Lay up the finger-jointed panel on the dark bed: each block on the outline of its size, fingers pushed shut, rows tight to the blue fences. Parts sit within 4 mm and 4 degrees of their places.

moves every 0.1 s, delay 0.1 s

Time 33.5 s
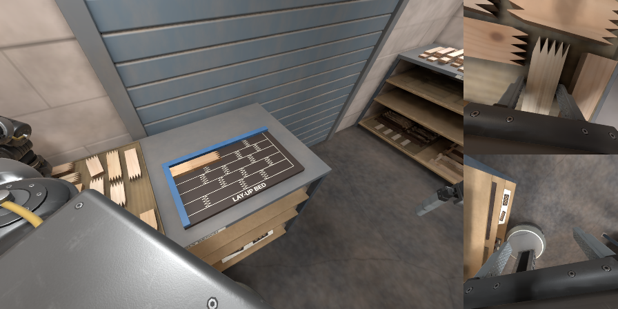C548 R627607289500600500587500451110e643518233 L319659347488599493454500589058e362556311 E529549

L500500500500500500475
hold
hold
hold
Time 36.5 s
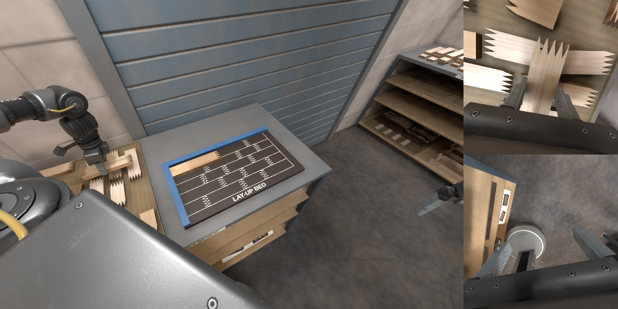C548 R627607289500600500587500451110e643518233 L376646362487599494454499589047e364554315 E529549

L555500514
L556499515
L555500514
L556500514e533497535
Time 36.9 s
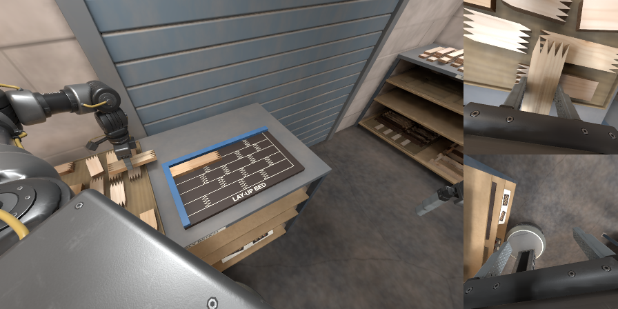C548 R627607289500600500587500451110e643518233 L399646368487599494454500589047e374556328 E529549

L556500514e537491535
L557498515e542485536
L555499514e544485533
L556499515e548488530
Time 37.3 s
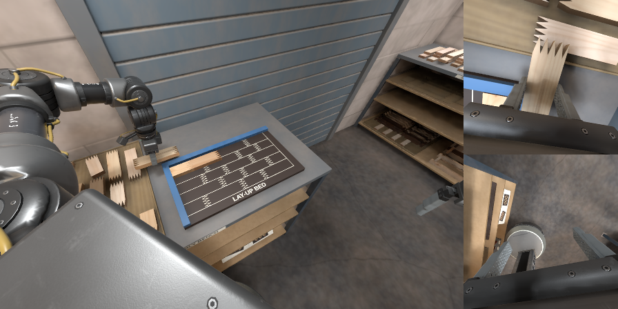C548 R627606289500600500587500451110e643518233 L421646373487599494454500589047e389553342 E529549

Re500501500 L556500515e550490527
L556500514e550493524
L556499515e550497521
L556499515e550501518
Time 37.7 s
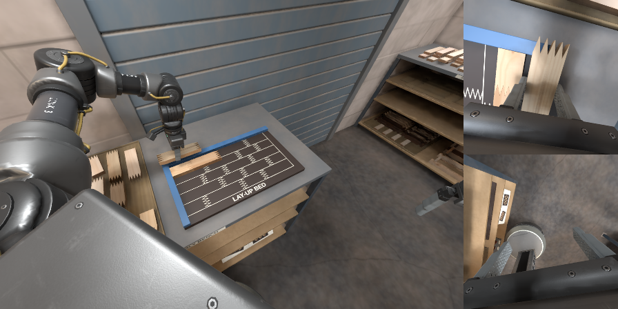C548 R627607289500600500587500451110e643518233 L444646379487599494454500589047e409549354 E529549

L555500514e552503514
L556500514e554503512
L555500514e555504508
L556499514e557504506
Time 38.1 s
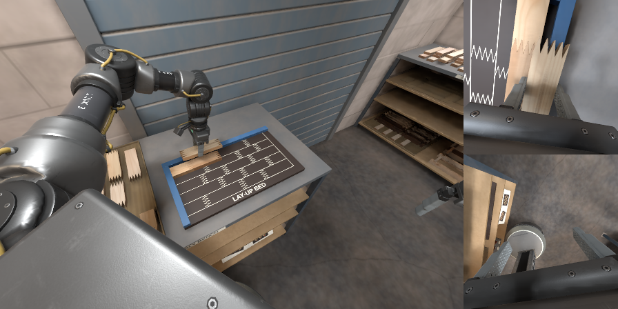C548 R627607289500600500587500451110e643518233 L467647385487599493454500589047e431550360 E529549

L556500514e561504501
L555499515
L551500514
L544500511
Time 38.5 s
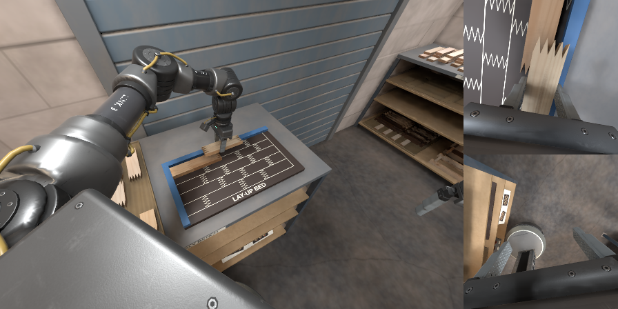C548 R627607289500600500587500451110e643518233 L490646391487599493454500589047e456551360 E529549

L535500509
L524499507
L513499504
hold
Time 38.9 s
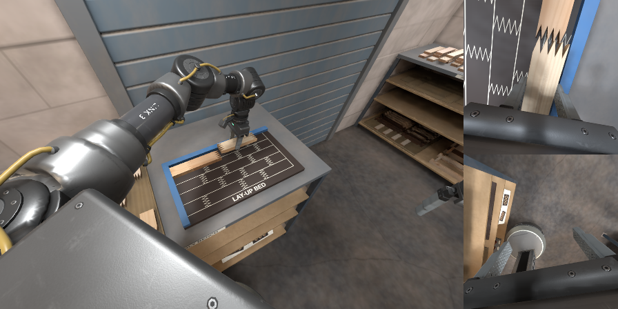C548 R627607289500600500587500451110e642518233 L505646395487599493454500589047e476555356 E529549

hold
L499500500
hold
L499503500
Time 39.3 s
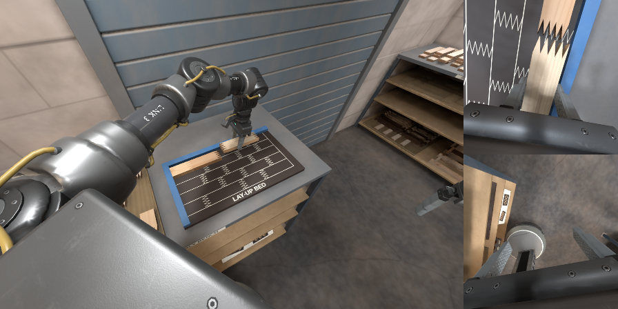C548 R627607289500600500587500451110e643518233 L506647395487599494454500589047e478556355 E529549

L497509499
L495515499
L495519498
L493517497
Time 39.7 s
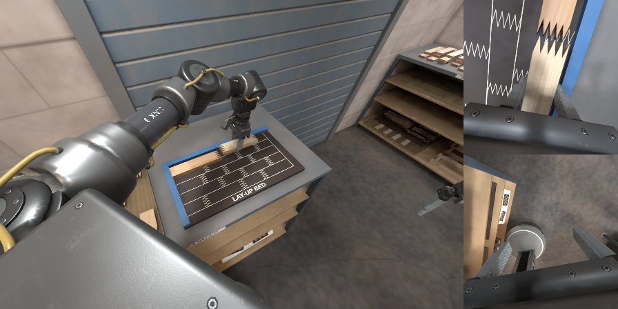C548 R627607289500600500587500451110e642518233 L505650395487599494454500589047e477558355 E529549

L491512496
L489505495
L488502493
L487500493499499501500
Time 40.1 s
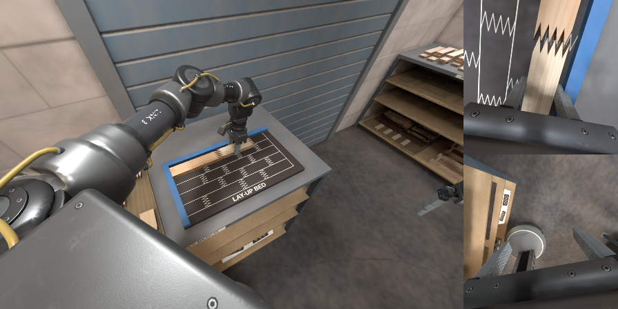C548 R627607289500600500587500451110e642518233 L502655393487599494454500589047e473560357 E529549

L489500494
L488500494
L489500495499500502500
R497498499
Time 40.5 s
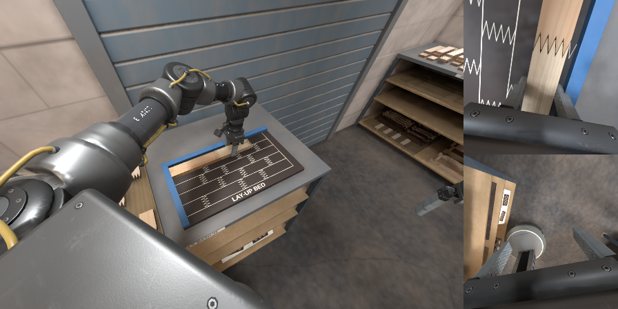C548 R627607289500600500587500451110e642518233 L499655392488599494454500589047e466559358 E529549

L492500497
hold
hold
L496500498500500501500
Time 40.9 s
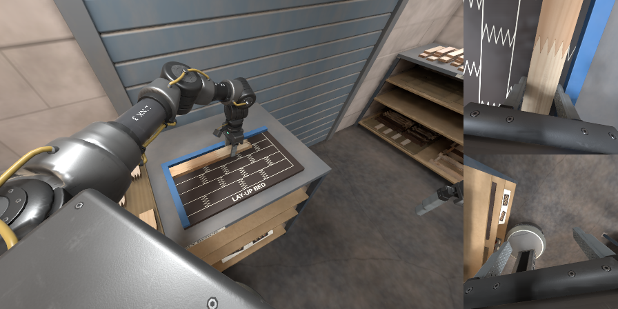C548 R627607289500600500587500451110e642518233 L498655391488599493454500589047e466559358 E529549

R498498498 L499500499500500500510
L499501499500500500507
hold
R500500500
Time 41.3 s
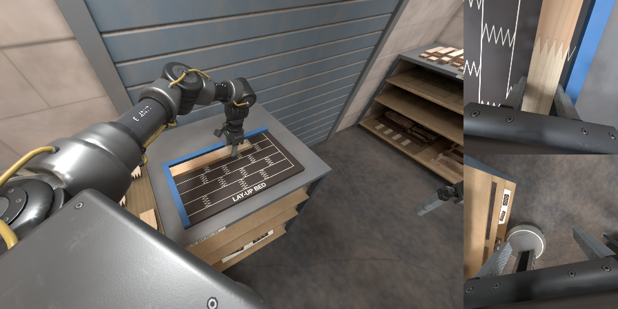C548 R627606289500600500587500451110e642518233 L499655391488599493454500589052e467560358 E529549

L501498500
R501500500 L502490500
R501500499 L500480499500501500500
L491475492501503499500
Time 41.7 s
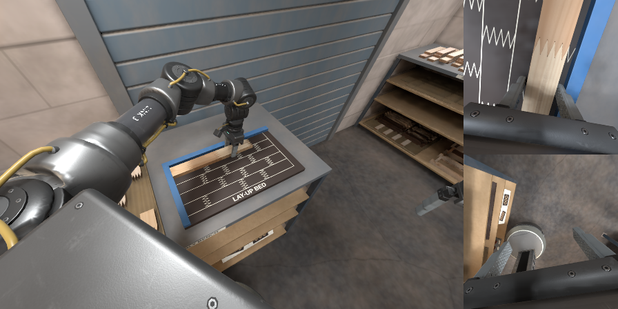C548 R627607289500600500587500451110e642518233 L499655391488599493454500589054e467559358 E529549

L480477484501506498504e458474507
R498499500 L466485475501510497500e443473506
L459493467501513495500e434479502
L456499462501514494500e429488498
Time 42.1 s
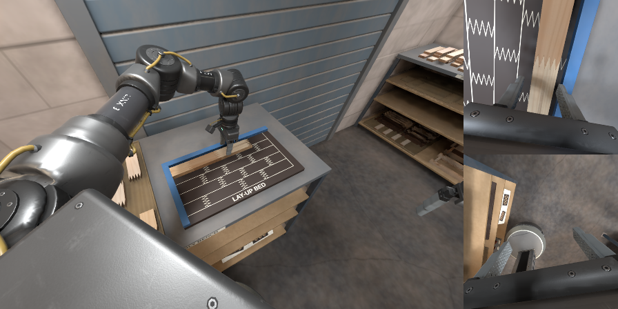C548 R627607289500600500587500451110e642518233 L491646386489599496461499592058e452549361 E529549

L456499461501514494500e431496492
L455500461501514495500e433503488
L455500461500515495500
L455497463500515495500
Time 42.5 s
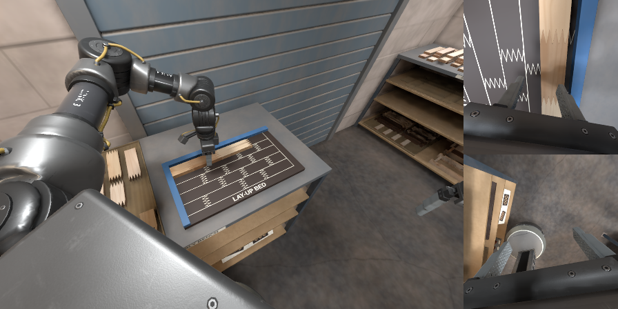C548 R627606289500600500587500451110e643518233 L474645371497600500480499598058e424546359 E529549

L455500462500514495500
L455500462500514494500
R500500500 L455500462499515494500
L455499462499515495500
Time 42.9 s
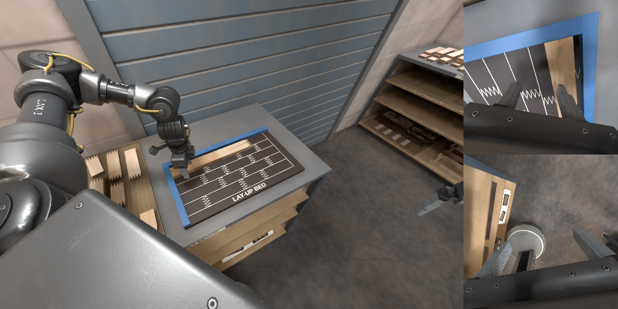C548 R627607289500600500587500451110e643518233 L458645357504600501498499600058e398549348 E529549

L455499462499515495500
L455499462499514495500
L455500462498514494500
L455500462498515494500
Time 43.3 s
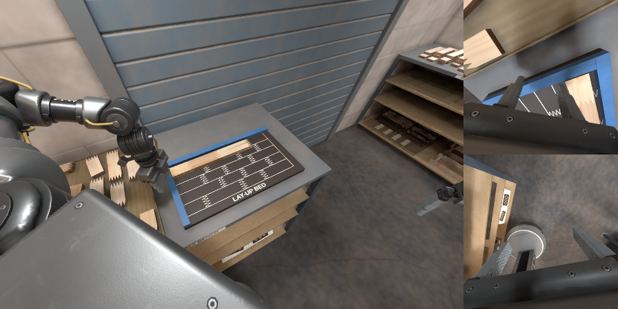C548 R627607289500600500587500451110e643519233 L437645340512599498521500598058e374553328 E529549

L455500462498515495500e460515427
L455499461498515495500e469508431
L456499461497515495500e476500434
L453499461497515496500e482486441
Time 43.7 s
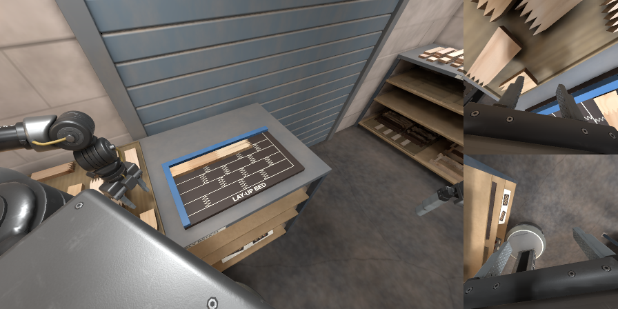C548 R627607289500600500587500451110e643518233 L419644325520598492541499591058e357557300 E529549

L455499462497515495500e488485445
L454499462497515496500e493477454
L454499462497515496500
L453500461496515496500
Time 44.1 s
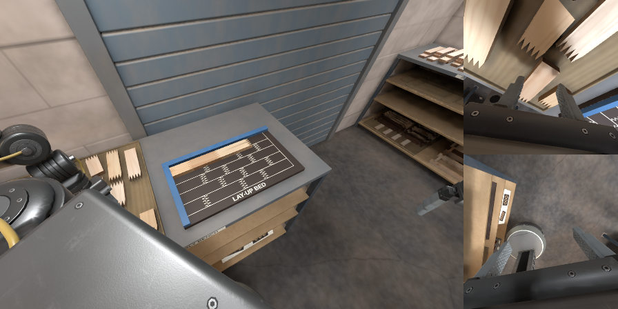C548 R627606289500600500587500451110e643518233 L400644309523596483559500581058e351551277 E529549

L454500461496516496500
L454499461496516496500e502475482
L455499462495515496500e503476492
L457499464495514497500e503481496
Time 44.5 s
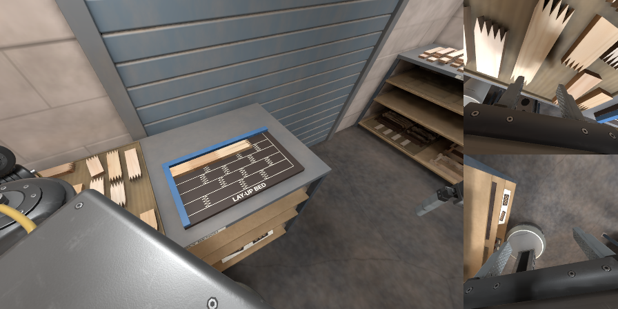C548 R627607289500600500587500451110e643519233 L381644294524593473575500566058e351542265 E529549

L461500468496513498500e502488497
L470500474497510498500e501492497
L479500482498507499500
L489500490499504500500
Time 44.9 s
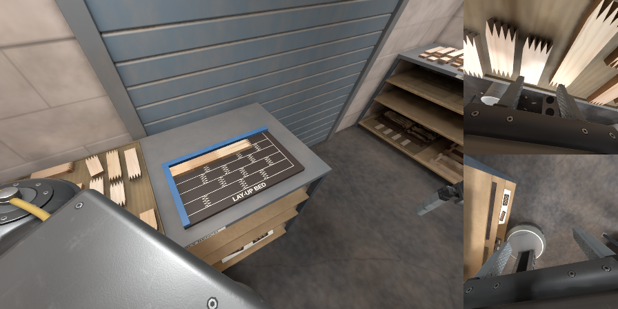C548 R627606289500600500587500451110e643518233 L365643280523590464585500552058e352536263 E529549

L496499497
hold
L500500501
hold
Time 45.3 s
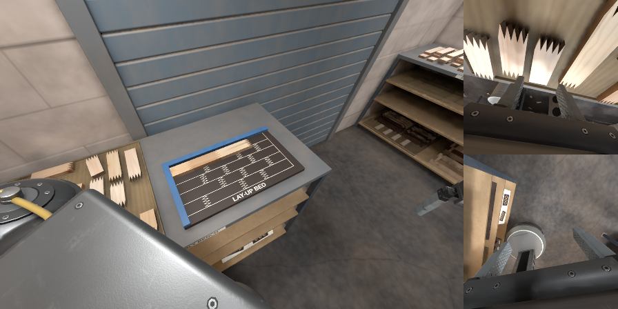C548 R627607289500600500587500451110e643518233 L362643278521590462587500549058e352535263 E529549

L501506500500500500497
L501516500500500500497
L501524501
L500529501
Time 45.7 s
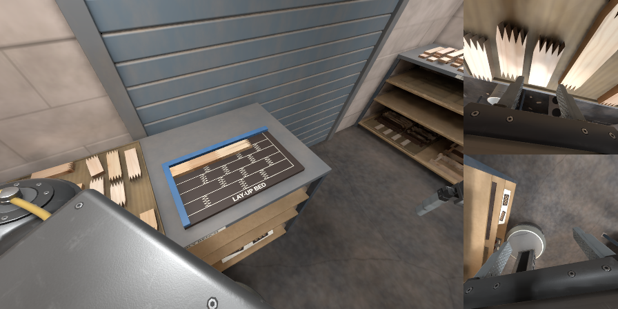C548 R627607289500600500587500451110e643518233 L362646278521590462587500549055e352537265 E529549

L500527500e498518510
L500521499e499516507
L500513500e499509503
Le500504503
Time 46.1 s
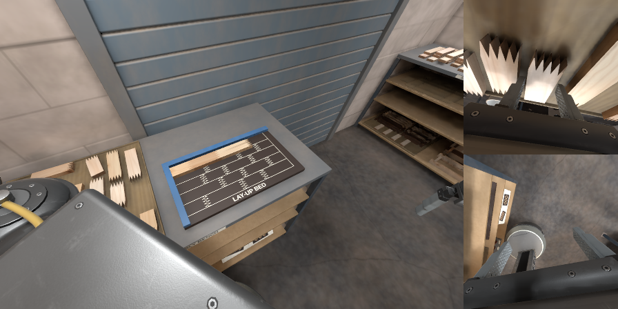C548 R627607289500600500587500451110e643518233 L362657278522590462587500549055e351544269 E529549

hold
hold
L500500500500500500478
hold
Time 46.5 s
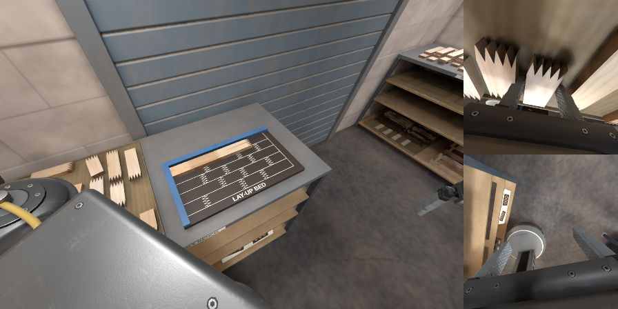C548 R627606289500600500587500451110e643518233 L362658278521590462587500549055e351545269 E529549

hold
hold
L500494500
L500484500
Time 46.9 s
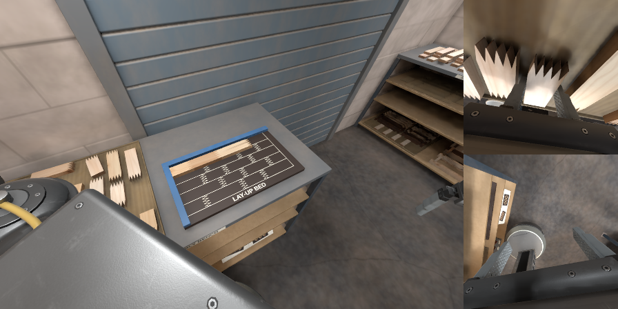C548 R627606289500600500587500451110e643518233 L362658278521590462587500549047e351545270 E529549

L500474499
L501468499e502481485
L501473500
L500486500
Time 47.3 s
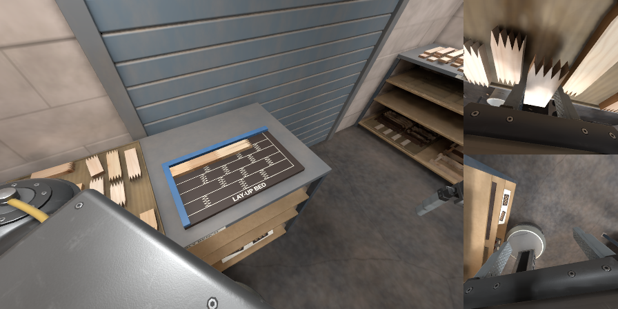C548 R627607289500600500587500451110e643518233 L362648278521590462587500549047e351539266 E529549

hold
hold
L500500500
L502499500
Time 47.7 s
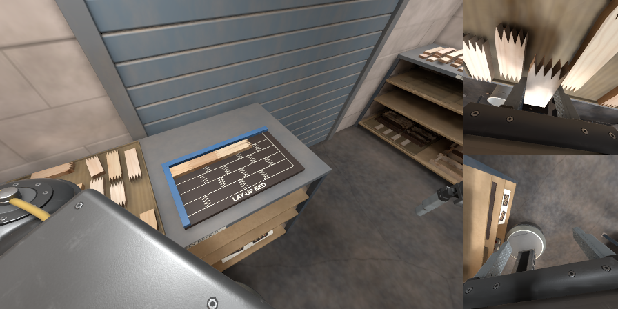C548 R627607289500600500587500451110e643518233 L362646278521590462587500549047e352537264 E529549

L509499505500498500500
L517499512500496500500
L527500521500494500500
L534500527500491499500e499512512
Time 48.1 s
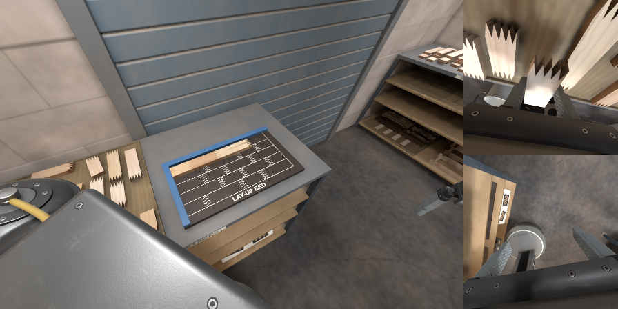C548 R627607289500600500587500451110e643518233 L366646281523590463585500552047e352538265 E529549

L542500533500489499500e499516516
L545500535500489499500e499515520
L547500536500489500500e500515525
L547499536500488500500e501515526
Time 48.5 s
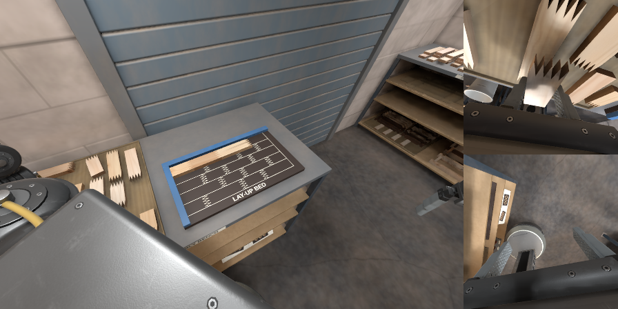C548 R627606289500600500587500451110e643518233 L384645294528590466577500564047e351542272 E529549

L547499537500487500500e503516528
L547500537500488499500e504514532
L546500536500488499500e506512534
L547500536500488500500e507513537
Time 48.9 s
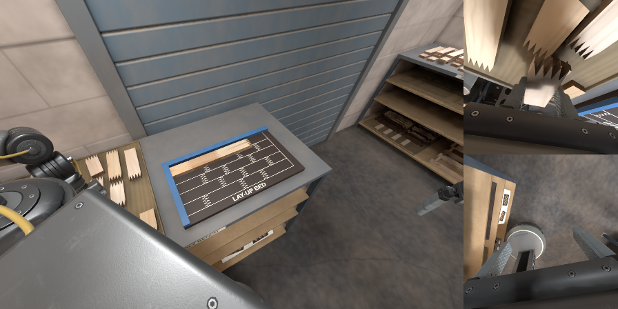C548 R627606289500600500587500451110e643518233 L403645309534590471565500576047e352548283 E529549

L547500536500488500500
L547500536500488500500
L546499536500488500500
L547499536500488500500
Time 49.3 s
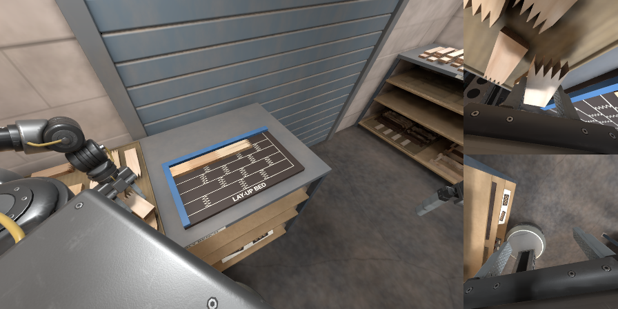C548 R627607289500600500587500451110e643518233 L422646324537590477551501586047e357553299 E529549

L547499536501488499500
L547500536501488500500
L546500536500488500500
L546500535500488500500
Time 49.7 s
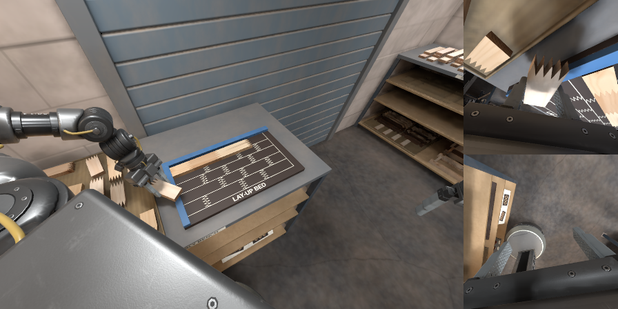C548 R627607289500600500587500451110e643518233 L441646338541590484536500593047e365555317 E529549

L546499536500488500500
L546499535500488500500e533501537
L546499536501488500500e536501536
L546500536501488500500e537501533
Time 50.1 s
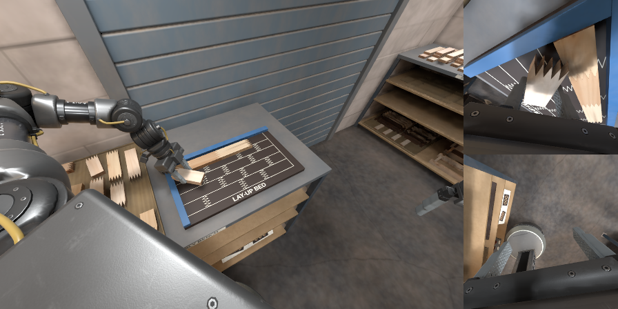C548 R627607289500600500587500451110e643518233 L460646353543590490520501598047e378557333 E529549

L546500536500488500500e539504531
L547499536500488499500e541504529
L546499535501488500500e541502526
L546500535501488500500
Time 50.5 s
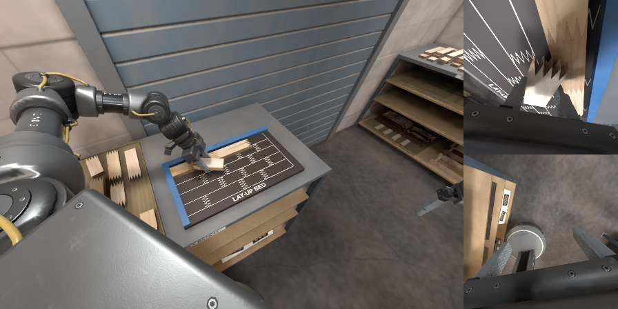C548 R627607289500600500587500451110e643519233 L479646367544590498503501600047e394558346 E529549

L546500536501488500500
L547499536500488500500
L546499535500488500500
L545500535501489500500e550502515
